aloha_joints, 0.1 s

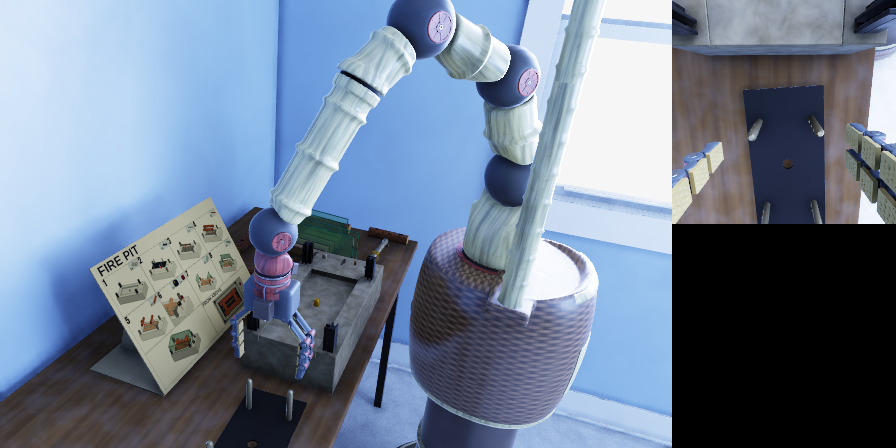R joints -54 22 35 92 0 30 -46, 354 438 134, 0 -1 -100, -98 -18 0, 118. Torso joints 283. Base. Camera -61 1087 793, 38 -82 -43, -89 -45 8
[-0.936, 0.390, 0.616, 1.609, -0.007, 0.527, -0.810, 0.89, 0.283, 0.000, 0.000, 0.000]

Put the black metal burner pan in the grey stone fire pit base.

[-0.944, 0.444, 0.633, 1.574, 0.009, 0.477, -0.833, 0.89, 0.283, 0.000, 0.000, 0.000]
